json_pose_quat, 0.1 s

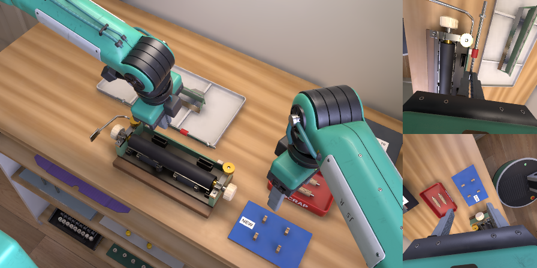R 485 -367 191, 0 0 -100, -95 30 0, 70. L 540 -67 113, 21 1 -98, 98 1 21, 5. Base. Camera 102 -382 812, 52 27 -81, 51 -86 5
{"right": {"position": [0.485, -0.367, 0.191], "rotation": [0.001, 0.593, -0.805, -0.002], "gripper": 0.070}, "left": {"position": [0.540, -0.067, 0.113], "rotation": [0.071, 0.699, 0.708, 0.075], "gripper": 0.005}, "base": [0.000, 0.000, 0.000]}

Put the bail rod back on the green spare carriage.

{"right": {"position": [0.484, -0.367, 0.191]}, "left": {"position": [0.500, -0.100, 0.113], "rotation": [0.105, 0.695, 0.704, 0.105], "gripper": 0.000}}
